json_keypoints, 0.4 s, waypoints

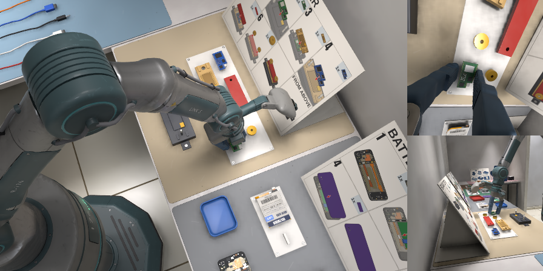R 613 -9 24, 25 -2 -97, 96 -11 25, 34. Camera 380 -287 1033, 14 30 -94, 88 -47 -2
{"arm": {"points": [582.8, -5.7, 140.5, 586.6, -5.5, 17.5, 638.8, -11.6, 31.1]}}

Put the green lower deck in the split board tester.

{"arm": {"points": [583.6, -5.3, 140.5, 590.6, -6.0, 18.5, 635.2, -11.0, 29.9]}}
